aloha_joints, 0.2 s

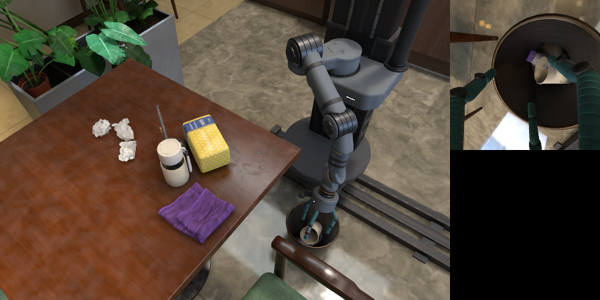R joints 34 -96 109 70 -127 25 22, 442 187 250, 37 3 -93, -40 -89 -19, 118. Torso joints 506. Camera 1153 416 1626, -46 -45 -77, -64 77 -6
[0.588, -1.668, 1.901, 1.222, -2.212, 0.428, 0.387, 0.92, 0.506]

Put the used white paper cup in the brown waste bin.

[0.650, -1.721, 1.737, 1.382, -2.197, 0.414, 0.369, 1.00, 0.506]
